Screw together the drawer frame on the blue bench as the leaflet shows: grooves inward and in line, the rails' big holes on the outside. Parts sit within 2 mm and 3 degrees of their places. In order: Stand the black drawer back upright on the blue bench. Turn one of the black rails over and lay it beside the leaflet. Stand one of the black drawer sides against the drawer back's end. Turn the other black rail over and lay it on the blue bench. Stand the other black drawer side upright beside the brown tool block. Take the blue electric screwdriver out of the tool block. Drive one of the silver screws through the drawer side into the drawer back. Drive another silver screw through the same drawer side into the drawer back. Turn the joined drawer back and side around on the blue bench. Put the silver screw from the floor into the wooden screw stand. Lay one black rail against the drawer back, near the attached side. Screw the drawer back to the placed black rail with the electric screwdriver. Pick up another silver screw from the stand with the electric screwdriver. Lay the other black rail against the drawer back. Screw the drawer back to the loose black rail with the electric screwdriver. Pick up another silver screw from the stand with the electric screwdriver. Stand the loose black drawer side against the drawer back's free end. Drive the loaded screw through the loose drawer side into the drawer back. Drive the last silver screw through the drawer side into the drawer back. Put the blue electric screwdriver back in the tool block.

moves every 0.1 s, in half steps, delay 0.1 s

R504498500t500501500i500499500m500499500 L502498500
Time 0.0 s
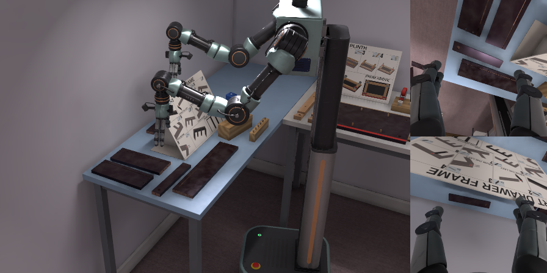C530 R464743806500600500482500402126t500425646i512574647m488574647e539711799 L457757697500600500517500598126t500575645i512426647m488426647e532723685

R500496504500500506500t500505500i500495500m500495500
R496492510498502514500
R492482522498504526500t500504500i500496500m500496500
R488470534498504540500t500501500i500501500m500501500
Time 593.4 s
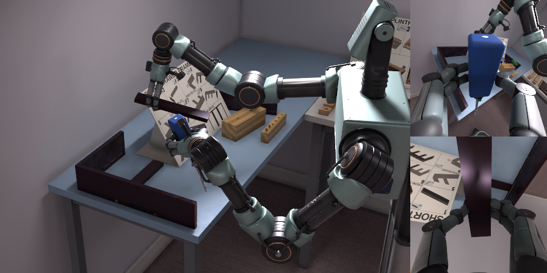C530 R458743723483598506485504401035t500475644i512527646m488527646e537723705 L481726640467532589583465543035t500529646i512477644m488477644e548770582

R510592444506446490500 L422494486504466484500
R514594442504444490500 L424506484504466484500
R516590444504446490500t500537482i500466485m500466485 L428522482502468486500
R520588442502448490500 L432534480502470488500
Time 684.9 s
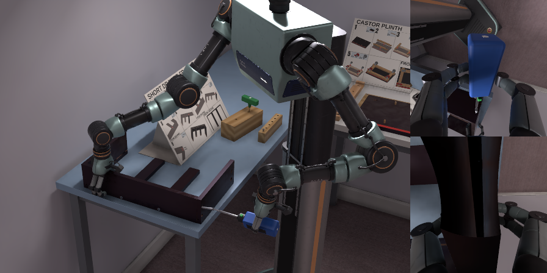C530 R412813692500600500455500411035t500473629i512526631m488526631e479731724 L541797628493593536458530414035t500530646i512477644m488478644e621731624

L490502502
L490500502
hold
L494498502
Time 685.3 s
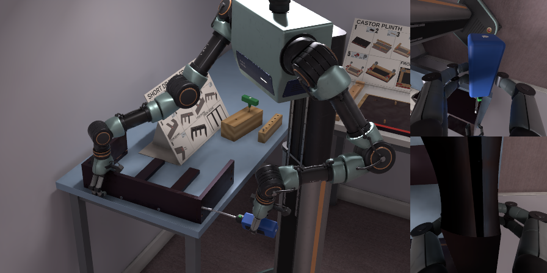C530 R412813692500600500455500411035t500473629i512526631m488526631e479731724 L540797628493593536458530414035t500530646i512477644m488478644e620732625

hold
hold
L492498504
L486498506
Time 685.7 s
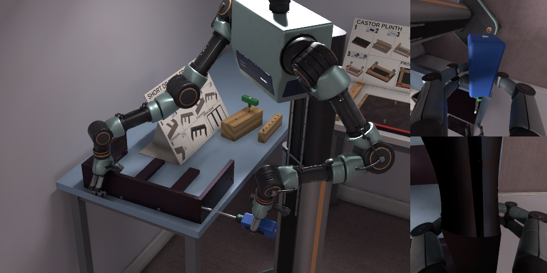C530 R412813692500600500455500411035t500473629i512526631m488526631e479731724 L540797628493593536458530414035t500530646i512477644m488478644e620732626

L482498508
L482498508
L482496508
L480496508
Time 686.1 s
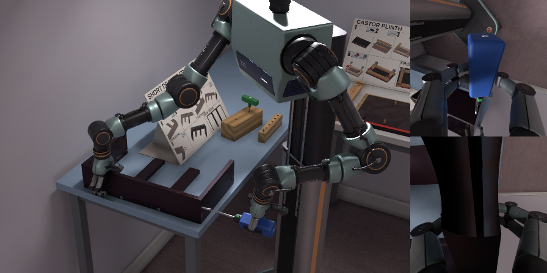C530 R412813692500600500455500411035t500473629i512526631m488526631e479731724 L539798629494593536459530414035t500530646i512477644m488478644e618734628

hold
L480496506t500458481m500531485
L480494508
hold
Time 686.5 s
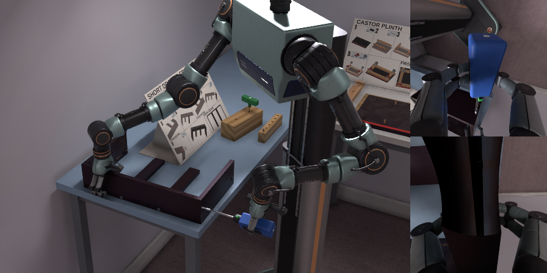C530 R412813692501600500455501411035t500473629i512526631m488526631e479731724 L538798629494593536459531414035t500531647i512478643m488478643e616735630

L480496508
L480496506
L480496506
L480494506
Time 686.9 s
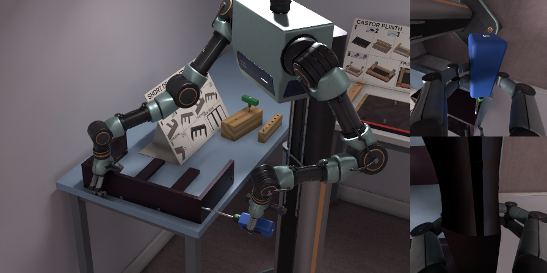C530 R412813692501600500455501411035t500473629i512526631m488526631e479731724 L538798629494593537459531414035t500531647i512478643m488479643e616736631

hold
hold
Lt500456480i500530486
hold
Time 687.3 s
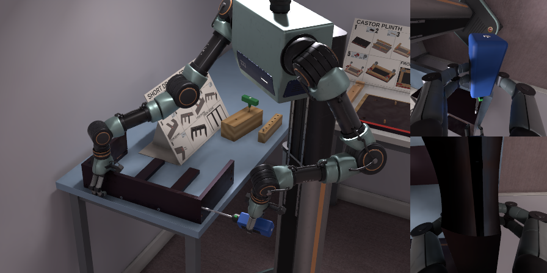C530 R412813692501600500455501411035t500473629i512526631m488526631e479731724 L537798629494593537459531414035t500531647i512479643m488479643e615736631

hold
L486496504
hold
hold
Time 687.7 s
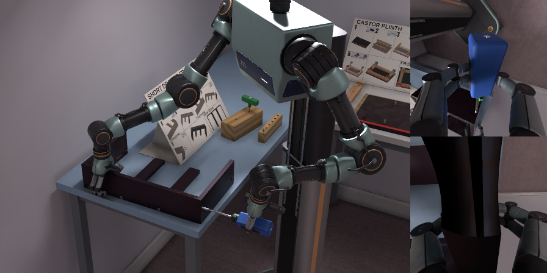C530 R412813692500600500455501411035t500473629i512526631m488526631e479731724 L537798630494593537459532415035t500531647i512479643m488479643e615736631

hold
hold
L488498504
L486498506498500504500
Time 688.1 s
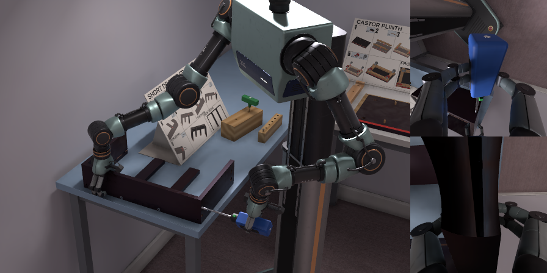C530 R412813692500600500455500411035t500473629i512526631m488526631e479731724 L536798630494592537459532415035t500531647i512479643m488479643e615736631

L484498506
L484498506
L484496506
L482496506496500506500
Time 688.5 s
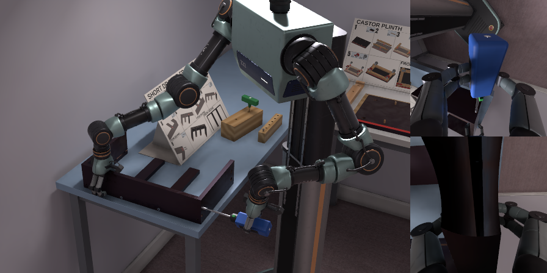C530 R412813692501600500455501411035t500473629i512526631m488526631e479731724 L536798630494592538459532415035t500531647i512479643m488479642e614737632

L482496506
L482496506
L482494506
L480494506496500504500
